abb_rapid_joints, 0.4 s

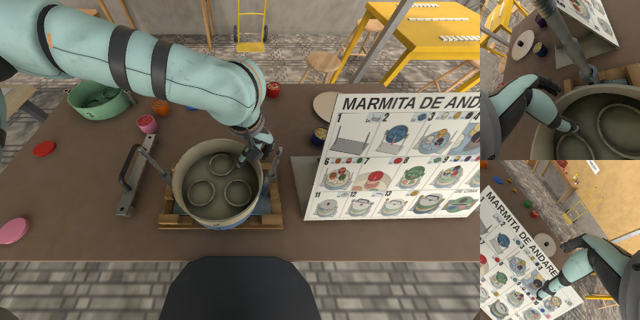R joints 71 140 -34 111 156 -78 23, 400 -411 337, -1 0 -100, 99 17 -1, 81, tips 13 -10 103, 18 89 104, 3 90 105. L joints 122 43 -91 114 111 -68 62, 421 -32 92, -20 25 -95, -53 79 32, 68, tips 13 1 104, 17 -79 105, 3 -79 105. Torso joints 128. Base. Head 0 43. Camera 220 -2 435, 50 0 -86, 0 -100 0
T_ROB_R: MoveAbsJ [70.6,140.0,-34.1,111.0,155.7,-78.4,22.8], vmax, fine, tool0;
T_ROB_R: g_MoveTo 80.6;
T_ROB_R: Set_thumb [12.7,-10.5,103.3];
T_ROB_R: Set_index [17.8,89.1,104.2];
T_ROB_R: Set_middle [3.4,89.7,105.2];
T_ROB_L: MoveAbsJ [121.8,42.6,-90.8,113.9,111.4,-68.2,61.7], vmax, fine, tool0;
T_ROB_L: g_MoveTo 67.9;
T_ROB_L: Set_thumb [13.1,1.3,104.2];
T_ROB_L: Set_index [17.2,-78.9,105.2];
T_ROB_L: Set_middle [3.0,-79.4,105.3];
Set_torso [128.4];
Set_base [0.0,0.0,0.0];
Set_head [0.0,43.0];

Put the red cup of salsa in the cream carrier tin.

T_ROB_R: Set_thumb [12.6,-10.3,103.3];
T_ROB_R: Set_index [17.8,89.0,104.3];
T_ROB_R: Set_middle [3.4,89.6,105.3];
T_ROB_L: MoveAbsJ [123.3,43.4,-90.0,113.6,114.1,-69.3,61.0], vmax, fine, tool0;
T_ROB_L: g_MoveTo 68.3;
T_ROB_L: Set_thumb [13.2,1.2,104.2];
T_ROB_L: Set_index [17.2,-79.2,105.2];
T_ROB_L: Set_middle [2.8,-79.5,105.2];
